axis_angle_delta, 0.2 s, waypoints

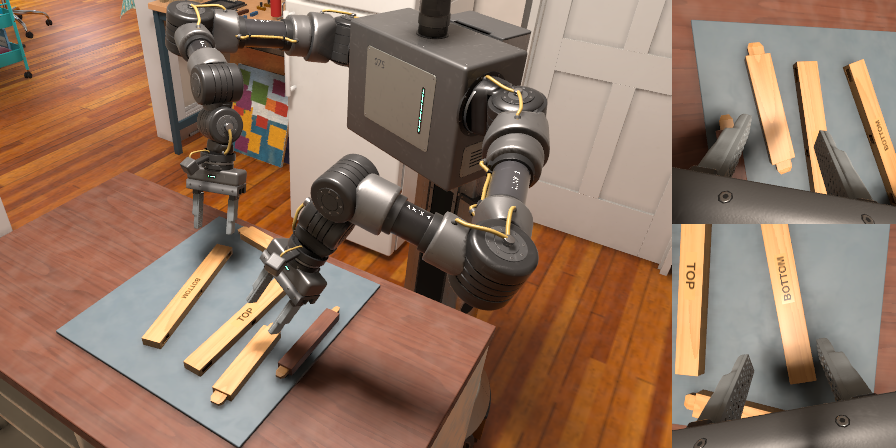R 549 -66 977, 27 23 -93, 62 -78 -1, 62. L 593 220 986, 48 -20 -85, 3 -97 24, 62. Base. Camera 928 865 1690, -48 -65 -58, -81 58 2

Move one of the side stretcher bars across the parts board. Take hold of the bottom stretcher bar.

right position: 2.7 1.3 -4.3; rotation: -0.28 -0.28 -0.92 1.9
left position: 0.9 -1.0 -3.0; rotation: 0.37 0.42 0.83 17.5
base: 0.0 0.0 0.0
